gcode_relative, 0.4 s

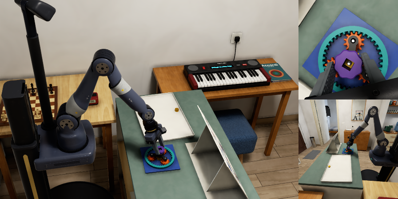R 496 -132 75, 30 -23 -93, -63 -78 -1, 48. Base. Camera 140 -1382 1378, 18 77 -61, 98 -21 3

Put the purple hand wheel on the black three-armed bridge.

G91 G1 X0.3 Y-0.4 Z-9.0 A0.0 B0.0 C0.0 S37.9
